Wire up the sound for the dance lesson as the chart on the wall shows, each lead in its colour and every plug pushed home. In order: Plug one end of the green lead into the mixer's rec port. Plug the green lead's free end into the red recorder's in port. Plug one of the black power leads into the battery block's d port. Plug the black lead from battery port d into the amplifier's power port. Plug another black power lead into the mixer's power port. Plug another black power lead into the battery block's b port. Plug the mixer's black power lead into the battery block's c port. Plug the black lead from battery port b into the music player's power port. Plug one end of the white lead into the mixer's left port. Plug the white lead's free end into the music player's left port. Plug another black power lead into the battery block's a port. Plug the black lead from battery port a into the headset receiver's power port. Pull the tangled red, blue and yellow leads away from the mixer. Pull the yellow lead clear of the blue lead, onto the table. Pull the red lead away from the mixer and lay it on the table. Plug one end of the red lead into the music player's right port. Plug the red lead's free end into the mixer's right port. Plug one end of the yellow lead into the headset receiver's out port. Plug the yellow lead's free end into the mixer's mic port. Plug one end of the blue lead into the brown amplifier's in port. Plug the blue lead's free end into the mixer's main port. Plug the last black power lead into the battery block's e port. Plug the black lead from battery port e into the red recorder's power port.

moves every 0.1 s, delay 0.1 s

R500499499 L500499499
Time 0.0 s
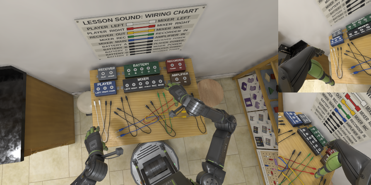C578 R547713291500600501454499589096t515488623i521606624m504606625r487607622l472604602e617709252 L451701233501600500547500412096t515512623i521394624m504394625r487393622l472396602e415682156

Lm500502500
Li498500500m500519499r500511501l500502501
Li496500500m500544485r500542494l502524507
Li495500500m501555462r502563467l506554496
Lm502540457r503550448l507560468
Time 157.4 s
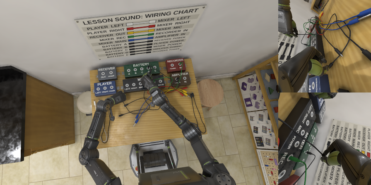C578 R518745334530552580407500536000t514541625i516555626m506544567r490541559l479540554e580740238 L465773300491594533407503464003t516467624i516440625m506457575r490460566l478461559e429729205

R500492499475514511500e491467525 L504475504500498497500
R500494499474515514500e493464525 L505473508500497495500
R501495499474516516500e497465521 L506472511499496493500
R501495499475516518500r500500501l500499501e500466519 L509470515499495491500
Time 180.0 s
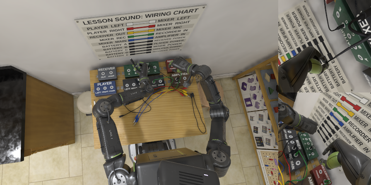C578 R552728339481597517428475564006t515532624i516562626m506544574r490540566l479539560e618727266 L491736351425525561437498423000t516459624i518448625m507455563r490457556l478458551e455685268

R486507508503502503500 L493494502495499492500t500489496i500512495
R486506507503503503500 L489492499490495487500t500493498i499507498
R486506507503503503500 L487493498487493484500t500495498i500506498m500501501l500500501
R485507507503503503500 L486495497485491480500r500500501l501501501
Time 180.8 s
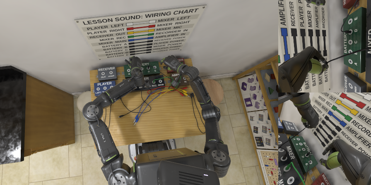C578 R540735347474593527436463567006t515532624i516562626m506544574r490540566l479539560e609733265 L484736350444577532451500413000t514460624i517448625m507456564r490457557l478459552e445681263

R487507507503503502500e492502500 L498502497486488470500t501491497i501508497e492505496
R488508506503503502500e488506500 L500503498487488470500t501492498i501507498
R490508506503502502500 L501506498488489470500
R490506505502502502500 L502507501490489469500r500500501l500500501
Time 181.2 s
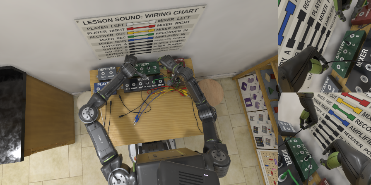C578 R534739351472591531439458567006t515532624i516562626m506544574r490540566l479539560e604736265 L485738348481598506467500406000t514461625i517448626m507456564r490457557l478459552e440683261

R491506505502502502500 L503509503491488468500t501491497m500500501
R491507504502501502500 L503511505493489469500
R493507503502501501500 L503513506494489470500
R494506503502502501500 L502515507496491474500
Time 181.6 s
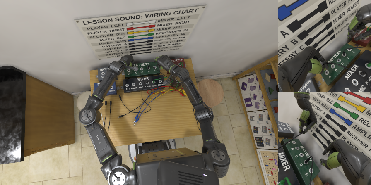C578 R530742354470589534442454567006t515532624i516562626m506544574r490540566l479539560e600738264 L488743350529596495483500401000t514461625i517449626m507456565r490457558l478459553e438693259

R495505502 L501515507498492478500
R496506502501501501500 L501514505499494483500
R497506501 L500514503499496488500
R498505500501500501500 L501513502500497492500
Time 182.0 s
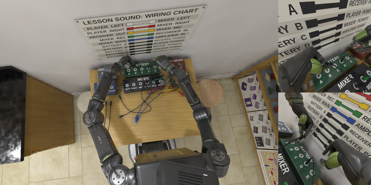C578 R528745355469588536444453568006t515532624i516562626m506544574r490540566l479539560e598739263 L489749353557582496494500400000t514461625i517449626m507456565r490457558l478459553e439705257

R499504500 L501511500500498496500
R500503499 L501506499
hold
hold
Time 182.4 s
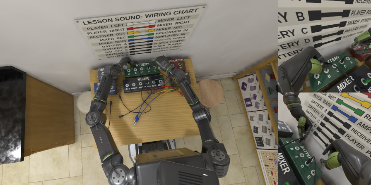C578 R527747356469588537444452567006t515532624i516562626m506544574r490540566l479539560e597740263 L489753354561579497496500400000t514461625i517449626m507456565r490457558l478459553e441709257

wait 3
L501498498
hold
L501498499
L501498499
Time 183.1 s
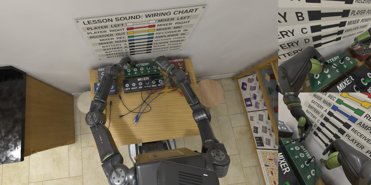C578 R527747356469588537444452567006t515532624i516562626m506544574r490540566l479539560e597740262 L489753354561579497496500400000t514461625i517449626m507456565r490457558l478459553e441709257

hold
L501499498500500498500
L502502499497500492500
L503505499493500486500
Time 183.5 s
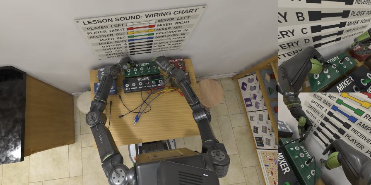C578 R527747356469588537444452567006t515532624i516562626m506544574r490540566l479539560e597740262 L489753354563577497496499400000t514461625i517449626m507456565r490457558l478459553e441709257

L504505500491500484500
L503505500492500484500
L502502498495500490500
hold
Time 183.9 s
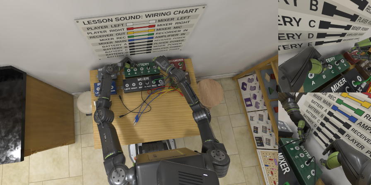C578 R527747356469588537444452567006t515532624i516562626m506544574r490540566l479539560e597740263 L491756355579560489494489401000t514461625i517449626m507456565r490457558l478459553e451712260

hold
L500498498
hold
hold
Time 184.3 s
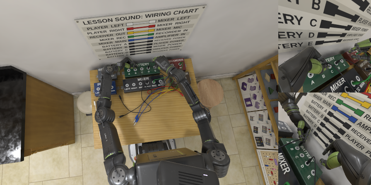C578 R527747355469588537444452567006t515532624i516562626m506544574r490540566l479539560e597740262 L491755355580559488494488401000t514461625i517449626m507456565r490457558l478459553e452712261

hold
hold
L501498497
L501498496
hold
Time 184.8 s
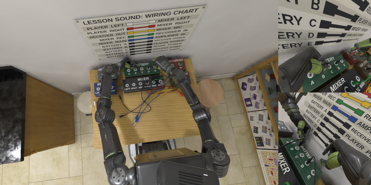C578 R527747356469588537444452567006t515532624i516562626m506544574r490540566l479539560e597740262 L491755354580560488494488401000t514461625i517449626m507456565r490457558l478459553e452712261

hold
hold
R498499493500504500500 L501499498
R495499487500509500500 L501500497
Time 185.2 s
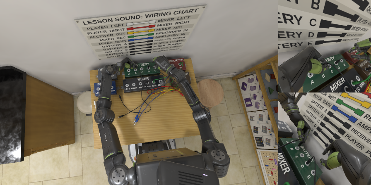C578 R527747355469588537445452568006t515532624i516562626m506544574r490540566l479539560e597740262 L491756354579560488494488401000t514461625i517449626m507456565r490457558l478459553e451713261

R492499481500512500500e487514486
R490498478500515499500e487514486 L499500497
R488498473500519499500e483513485
R487499471500521500500e480512485 L501500497
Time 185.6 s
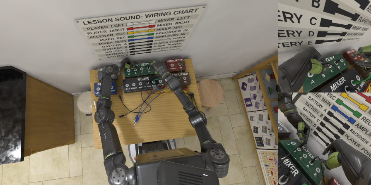C578 R524747347478588543459452578006t515532624i516562626m506544574r490540566l479539560e592746257 L491756354580560488494488401000t514461625i517449626m507456565r490457558l478459553e451713260

R488498473500520500500e481508489
R490499476500517500500e482504494 L500500497
R492498481500514500500e487500499 L500499498
R494499485500510500500e492498503 L501500498
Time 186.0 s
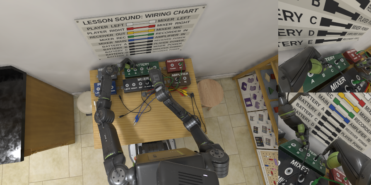C578 R519747337489587548483451586006t515532624i516562626m506544574r490540566l479539560e585750251 L491757354580559488494488401000t514461625i517449626m507456565r490457558l478459553e451713260

R498499492500505499500e496498503
R500499497e498498502
Re499498502
hold
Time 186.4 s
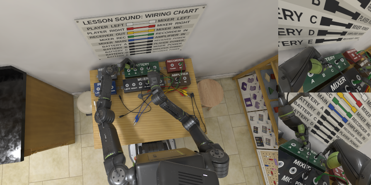C578 R518747334494587548488451587006t515532624i516562626m506544574r490540566l479539560e583750251 L491757354580559488494488401000t514461625i517449626m507456565r490457558l478459553e452713260

hold
L503498496
L505498495
L504499496
hold
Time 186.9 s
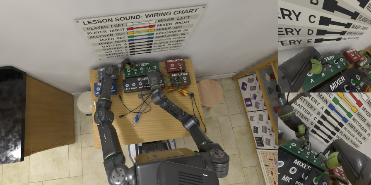C578 R518747334494587548488451587006t515532624i516562626m506544574r490540566l479539560e583749252 L492757353579560488494488401000t514461625i517449626m507456565r490457558l478459553e450714260

L502501498
L502502498
L501502498
L500501498501500501500
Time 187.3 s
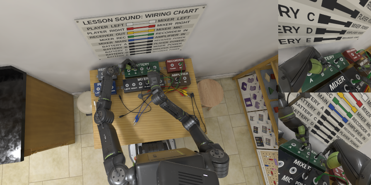C578 R518747334494587548488451587006t515532624i516562626m506544574r490540566l479539560e583749252 L492758353580559488494488401000t514461625i517449626m507456565r490457558l478459553e451715259

L500500499504501507500t501490497i501508497
L499499500507501514500t502488497i502510497m500500499r500500499l501500499e487493497
L497498500509501517500t502487496i502511496m500500498
L497498499508501516500t502486495i502513495r500500498l500499499
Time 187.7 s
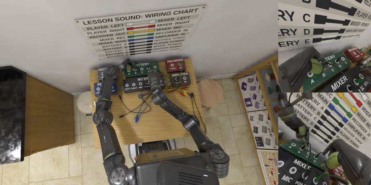C578 R518747334494587548488451587006t515532624i516562626m506544574r490540566l479539560e583749252 L492758353573568491494493400000t514461625i517449626m507455565r490457558l478459553e448714259

L499499499505500510500t502485494i502514494l500499499
L500500499502500504500t502483494i503516494r500499499
hold
Lm500499499
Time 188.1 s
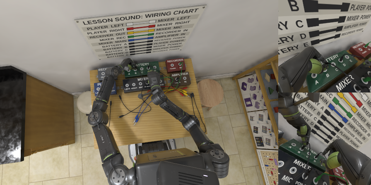C578 R518747334494587548488451587006t515532624i516562626m506544574r490540566l479539560e583749252 L491758354562578497494500400000t515460625i519449626m507456563r490457556l478458551e444711257

Lt499487496i496510496
Li495510496
L500500499t499486495i497511495
L500503499500500501500t501485495i500514495
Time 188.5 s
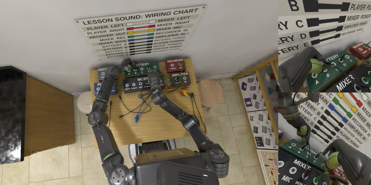C578 R518747334494587548488451587006t515532624i516562626m506544574r490540566l479539560e583749252 L491758354562578497494500400000t515461625i519449626m507455563r490457556l478458551e443711257

L500505500t502484494i502515494
L499506500t502483494i502517493
L499507499
L501507498i496515494
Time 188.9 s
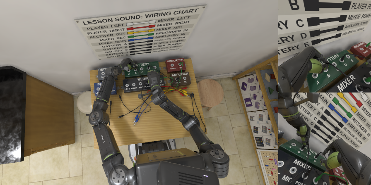C578 R518747334494587548488451587006t515532624i516562626m506544574r490540566l479539560e583749252 L490759354562579497494500400000t517459625i523450626m507455562r490457556l478458551e445711258

Li495513494
hold
Lt501484495i497513494
L500505498i498513494
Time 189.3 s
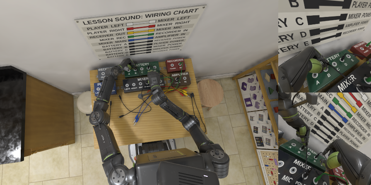C578 R518747334494587548488451587006t515532624i516562626m506544574r490540566l479539560e583749252 L490760354562579497494501400000t514458624i522453625m507455562r490457556l478458551e445712258

L500505498
Lt505481494
L501505498i502513494
L501503498
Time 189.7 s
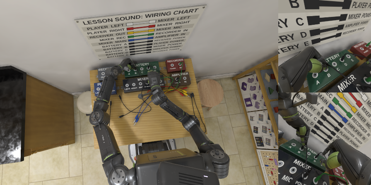C578 R518747334494587548488451587006t515532624i516562626m506544574r490540566l479539560e583749252 L490760354562579497494501400000t511460625i518453624m507455562r490457556l478458551e445712258

L501500498t505481494
L500497498
L500494499
L500491499
